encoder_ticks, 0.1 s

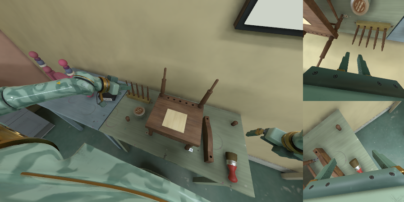R joints 17 61 -17 123 81 -109 -88, 428 -386 192, 32 -12 -94, -37 -93 -1, 110. L joints 3 78 -14 134 53 -46 57, 459 293 268, 73 -32 -61, 31 94 -12, 25. Torso joints 339. Base. Head 21 52. Camera 136 27 648, 58 22 -79, 36 -93 0
2240,2745,1854,3442,2974,808,1050,110,2088,2930,1889,3569,2652,1529,2693,25,339,0,0,2048,2286,2638

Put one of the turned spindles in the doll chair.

2240,2745,1855,3442,2974,809,1048,110,2251,2879,1762,3556,2706,1411,2467,25,339,0,0,2048,2286,2638
